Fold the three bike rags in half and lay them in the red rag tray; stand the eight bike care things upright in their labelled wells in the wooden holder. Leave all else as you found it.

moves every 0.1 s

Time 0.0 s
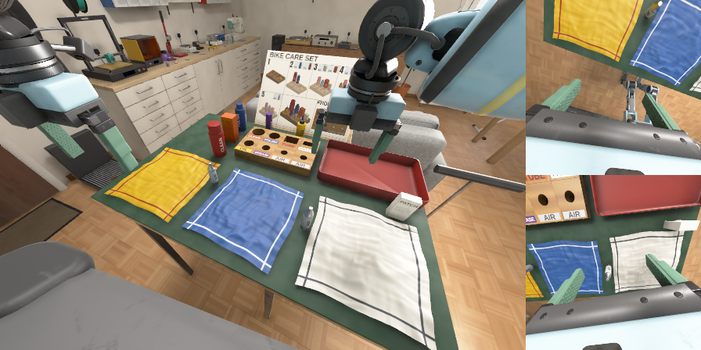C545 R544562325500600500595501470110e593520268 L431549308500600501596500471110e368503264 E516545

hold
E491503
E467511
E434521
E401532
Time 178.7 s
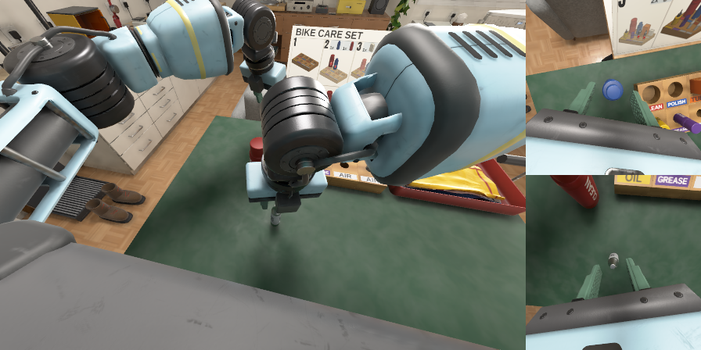C552 R507581294499598517600500507044e584517279 L505574378520594528581500442063e435530314 E512552

R499506500 L501505501
R499509500 L502507501
R499511500 L502510501
R500512500500500500497 L502511501e500502499
R500513500 L501511501
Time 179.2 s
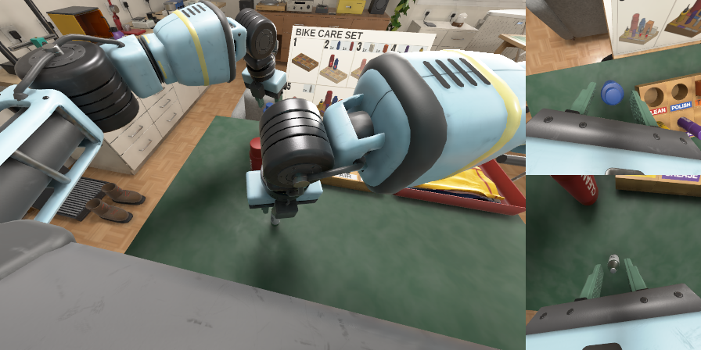C552 R507587295499598518600500508039e583520280 L506579379520594528581500442060e436532315 E512552

R499513500 L501510501500500500497
R500513500 L500512500
R500512500 L500511499
R500511499 L500510499
R500509500500500500497 L500508500
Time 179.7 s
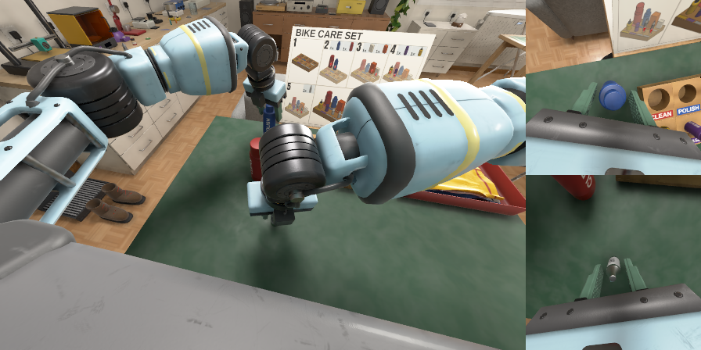C552 R507593295499598518600500508039e582524282 L506584379520594528581500442057e436535315 E512552

R500507500 L500506501
R500504500 L500504500
R500502500
hold
hold
hold
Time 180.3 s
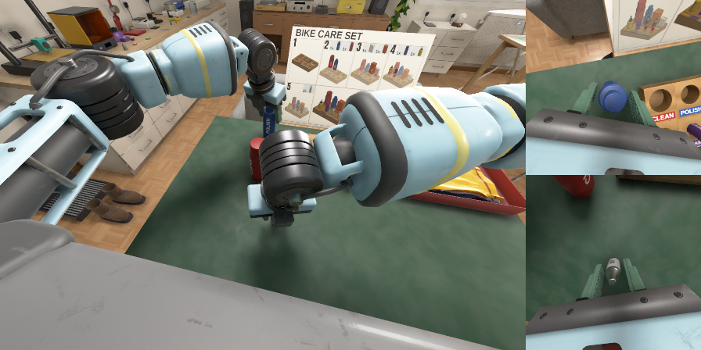C552 R507595295499598517600500508036e582525282 L506586379520594528581500442057e436536315 E512552

R500500500500500500496 L500500501500500500496
hold
R500500500500500500496
L500500499500500500496
R500500500500500500496
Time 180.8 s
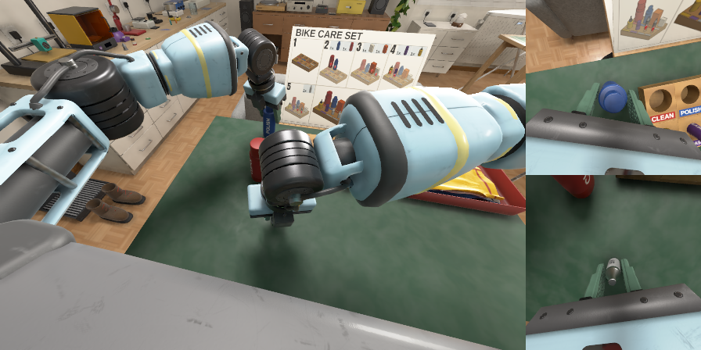C552 R507595295499598517600500508025e582525282 L506586379520594528581500442049e436536315 E512552

L500500500500500500496
R500500500500500500496
L500500500500500500496
R500500500500500500496
L500500500500500500496
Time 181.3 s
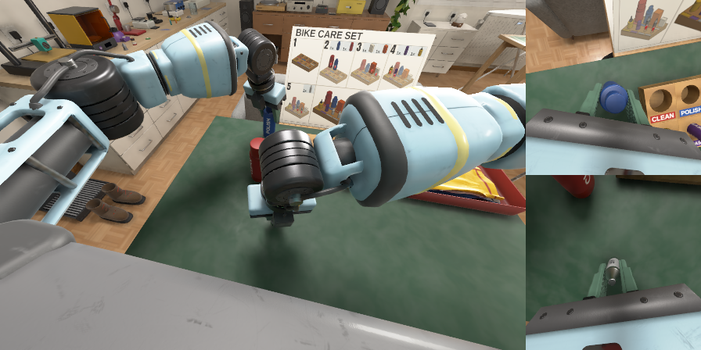C552 R507595295499598517600500508021e582525282 L506586379520594528581500442041e436536315 E512552

hold
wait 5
R500498500 L500498500
R500495500 L500497500
R501491501 L500493500
R503488502 L500490500
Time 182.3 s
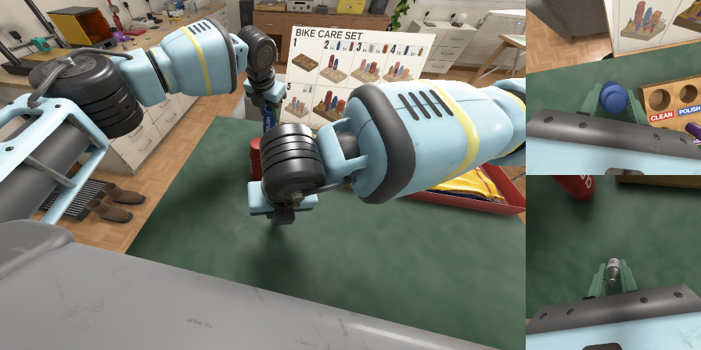C552 R507592295499598518600500508021e583524282 L506584379520594528581500442041e436535315 E512552

R506484504500501500500 L500488500
R509481506 L500486500
R513480508500502500500 L500486500
R517481510 L500488500
R520483513500502500500 L500489499
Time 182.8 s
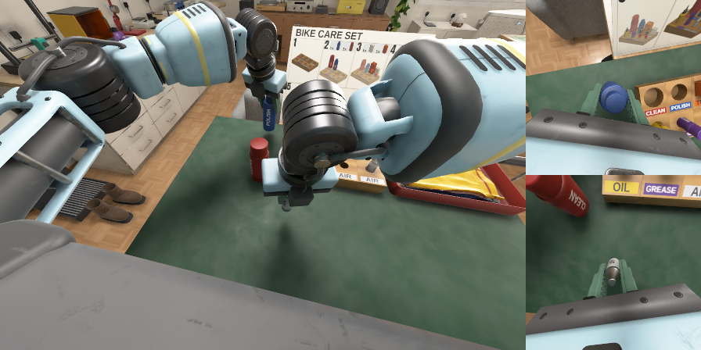C552 R514582299499598518600500505021e589520278 L506578379520594528581500442041e436532315 E512552

R523485516500502500500 L501489499500501500500
R525489518500502500500e519496489 L501491499
R527492520500503500500e518497489 L501492498e499493498
R529495521500503500500 L501493498500501500500
R530497523500503500500 L500492498
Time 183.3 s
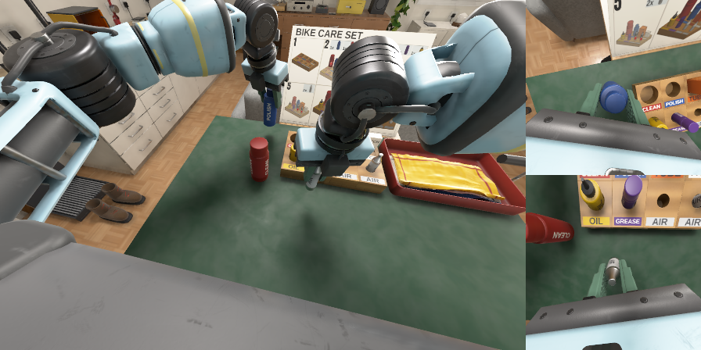C552 R528577308499598517600500501021e599518272 L506573378520594528580500441041e436529314 E512552

R531499523500503499500 L501494498500502500500
R531499523500503499500 L501493498
R531498523501503500500 L501493498500501500500
R531498523501503500500 L501493497500501500500
R529499523500503500500 L501493497500501500500
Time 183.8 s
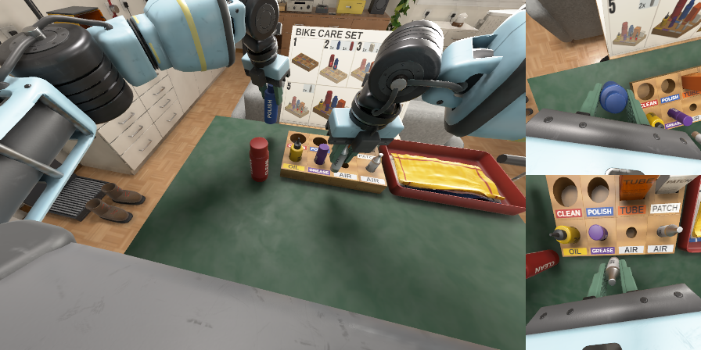C552 R547576322501598517600500495021e607521268 L507569377521594527579500438041e436527314 E512552

R526500522500503500500 L500494498500501500500
R522502520500503500500e504501497 L500495498500502500500
R519503518 L501496498
R514503515501501499500 L502497498500501500500
R509503511501501499500 L502498498
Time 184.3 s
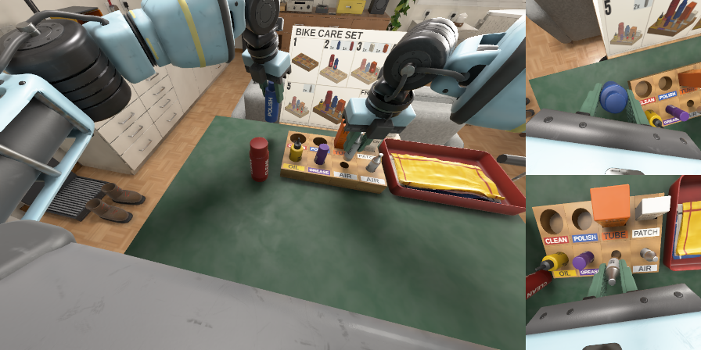C552 R557577331502598517600500491021e609523267 L507567376522594527577500437041e436526314 E512552

R505502507500501500500 L501498498
R503502504
hold
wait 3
R500501500
R500503499
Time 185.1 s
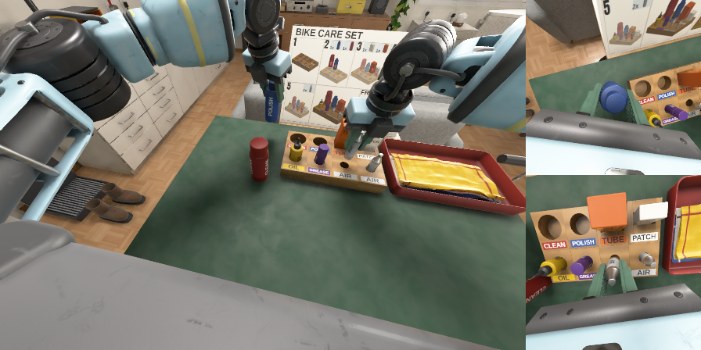C552 R558579333502598517600500490021e609524267 L507567375522594526577500437041e436526314 E512552

R500505499
R500507498
R500508498
R500508499
R500507500
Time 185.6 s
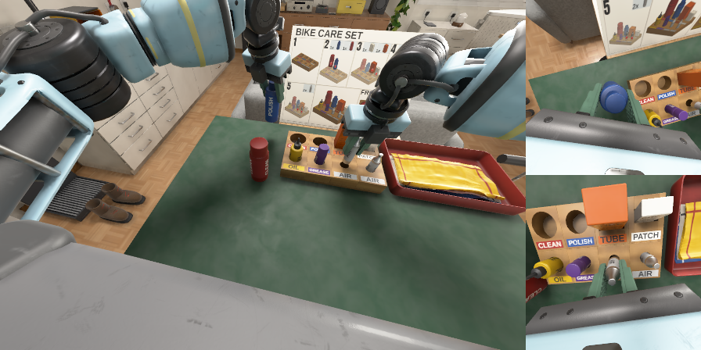C552 R558582333502599517600500490021e609526267 L507567375522594526577500437041e436526314 E512552

R500506500
R500504500
R500503500
hold
hold
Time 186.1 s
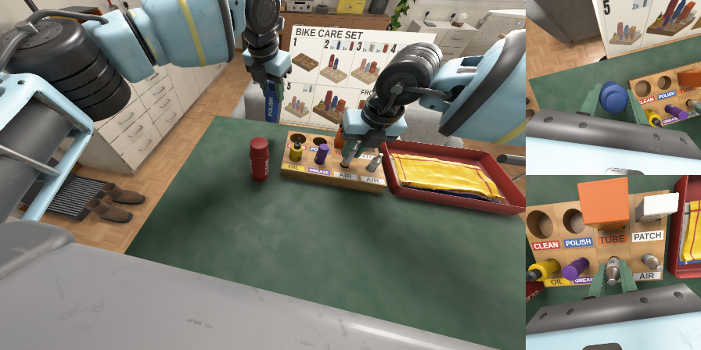C552 R558585333502598517600500490021e609527267 L507567375522594526577500437041e436526314 E512552

hold
R500500499
R500501499
R500503500
R500505500
R500506500
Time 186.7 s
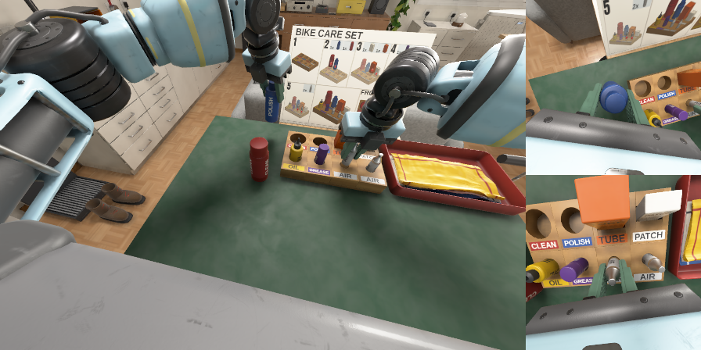C552 R558586333502599517600500490021e610528267 L507567375522594526577500437041e436526314 E512552

R500507500
R500507500
R500507500
R500507499
R500507499
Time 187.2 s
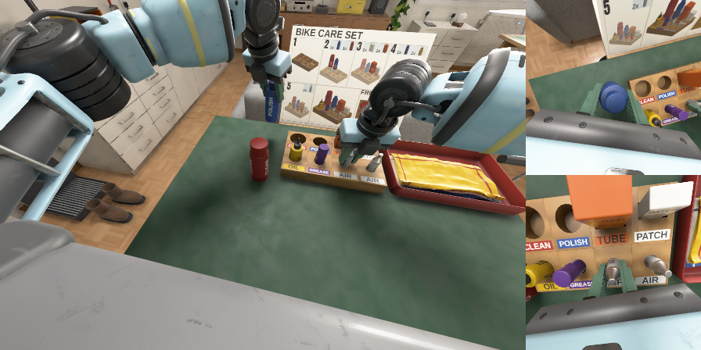C552 R558590333502598517600500490021e610529268 L507567375522594526577500437041e436526314 E512552

R500506500
R500505500
R500504500
R500503500
hold
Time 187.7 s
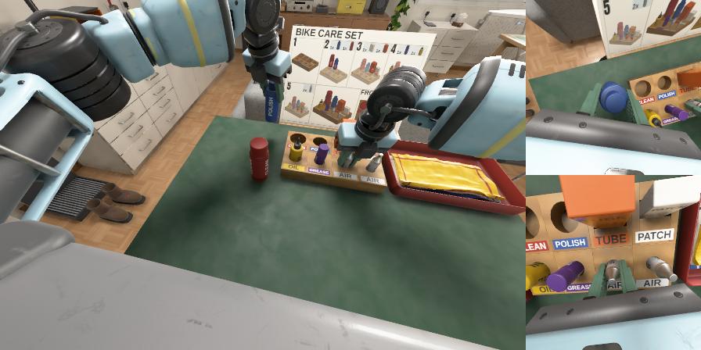C552 R558593333502598517600500490021e610531268 L507567375522594526577500437041e436526314 E512552

hold
R500500500500500500515
hold
hold
hold
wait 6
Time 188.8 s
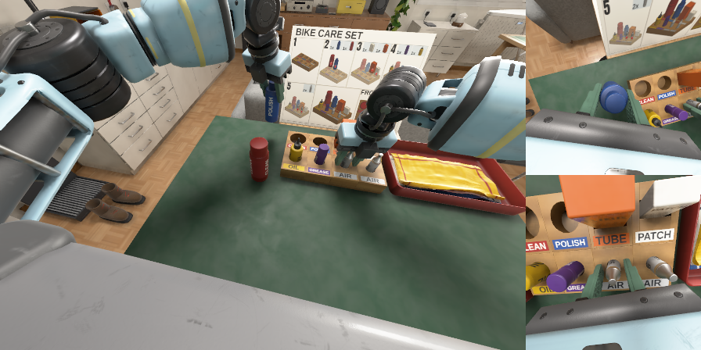C552 R558593333502598517600500490036e610531268 L507567375522594526577500437041e436526314 E512552

R500498500
R500495500
R500491500
R500488500
R500483500
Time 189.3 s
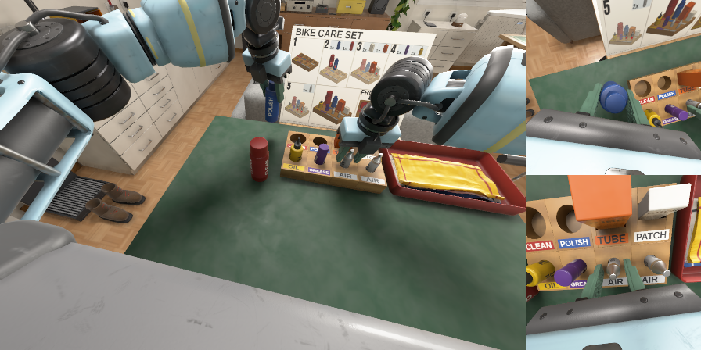C552 R558588333502598517600500490036e610529268 L507567375522594526577500437041e436526314 E512552

R501480500e500487498 Le500500501
R502479498 L501500499500501500500
R504479496500500500503 L502500498
R507481492 L505500497
R511481489500500500505 L508499496500501500500
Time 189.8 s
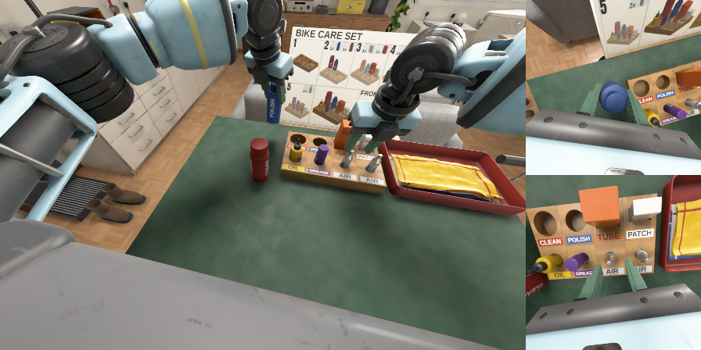C552 R561578330502598517600500490044e611524265 L509567374522594526577500436041e436527314 E512552

R516482484 L511499494
R520484481500500500506 L514500493500501500500
R524485478 L517499492500502500500
R525487476499500500508 L519499491500502500500
R528489475 L520500490500502500500e513497499
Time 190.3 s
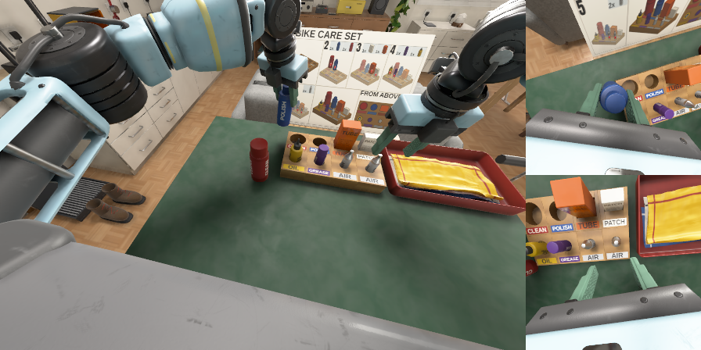C552 R573569319502598517600500490058e621522254 L518567370523594525574500433041e442527313 E512552

R530492474499500500510 L522500490e515496498
R532494473 L524499490500502500500e518499498
R534495472499500500509 L527499489e521499497
R534496472498500500500 L527501489500502500500e521499496
R534495472498500500509 L527500489501503499500
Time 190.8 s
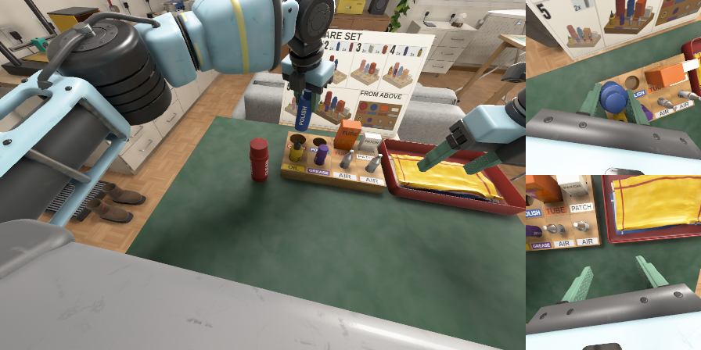C552 R591566303501599515600500491084e633524235 L532568364524594524572500430041e452526312 E512552

R532496473 L526501489
R530497474499500500507 L524500489500502500500
R528498476 L521501491
R523498478499500500505 L518503493
R517499483 L513503495
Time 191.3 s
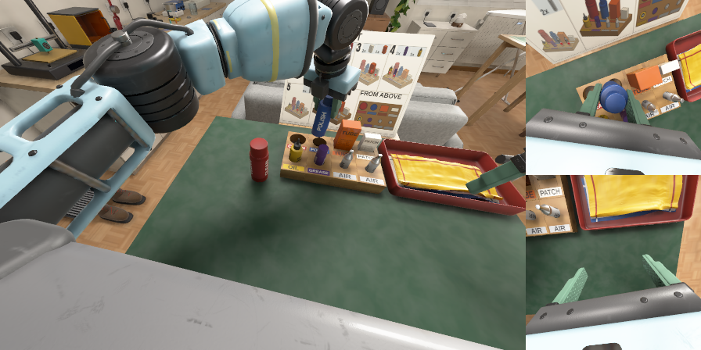C552 R606565290501599514600500491099e639530217 L544569359524594524570500429041e463527309 E512552

R511499488 L509503497
R507500493 L506502498
R504500496 L503501499
L501500499
hold
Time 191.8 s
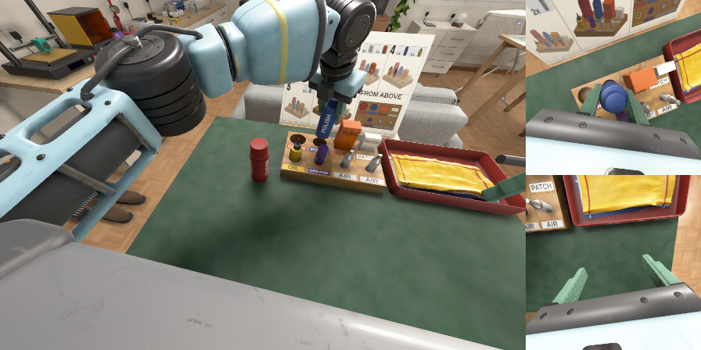C552 R609565286501599514600500491099e639531212 L546570358525594524570500429041e466528308 E512552

L500500500
R500500500
L500500500
L500501500
L500503500
L499505500
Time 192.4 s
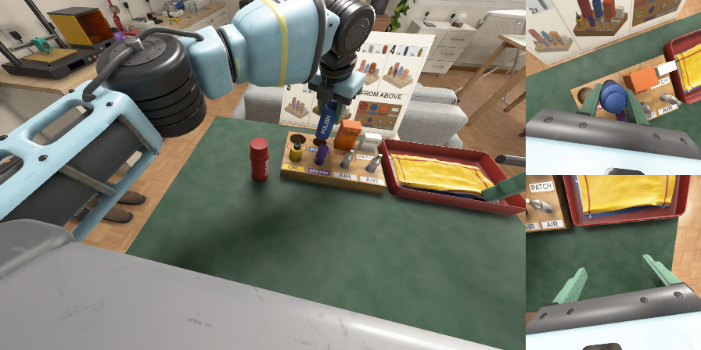C552 R609565286501599514600500491099e639531212 L546571358525594524570500429041e466528308 E512552

L499507500
L500508500
L500508500
L500507500
L499506500
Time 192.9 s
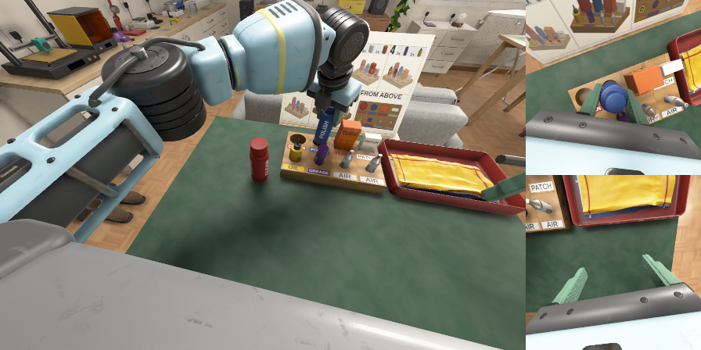C552 R609565286501599514600500490099e639531212 L546575358524594524570500429041e465531308 E512552

L500504500
L500502500500501500500
hold
hold
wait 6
L501501500
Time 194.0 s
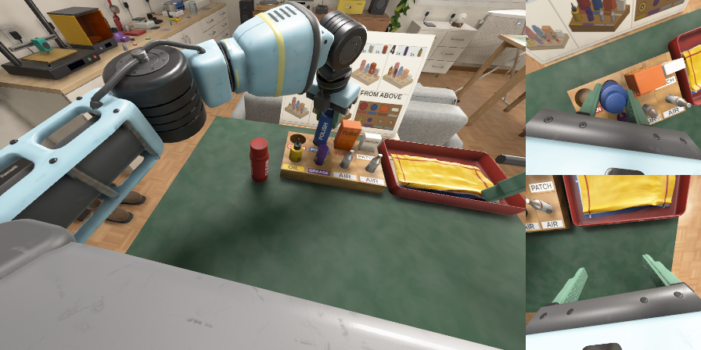C552 R609565286501599514600500490099e639531212 L546576359525594524570500428041e465531309 E512552

L501503500
L500505500e499498500
Re500499498 L500506500
L500506500
L500506500
